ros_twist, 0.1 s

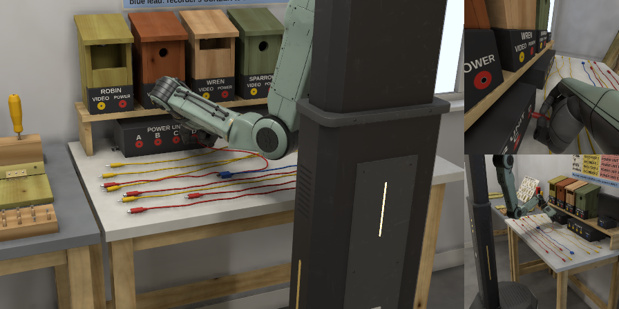R 572 93 31, 48 -1 -88, -2 -100 0, 0, tips 21 42 129, 25 66 131, 8 54 76, -14 51 68. Base. Camera -976 626 630, 86 -36 -36, -38 -93 1

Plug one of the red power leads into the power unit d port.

twist: {linear: {x: 0.022, y: -0.001, z: 0.004}, angular: {x: 0.00, y: 0.00, z: 0.00}}
gripper: {position: 0.000}
thumb: {thumb_x: 0.000, thumb_y: 0.040, thumb_z: -0.030}
index: {index_x: 0.000, index_y: -0.040, index_z: -0.030}
middle: {middle_x: 0.000, middle_y: 0.000, middle_z: 0.000}
ring: {ring_x: 0.000, ring_y: 0.000, ring_z: 0.000}
cmd_vel: {linear: {x: 0.000, y: 0.000}, angular: {z: 0.00}}
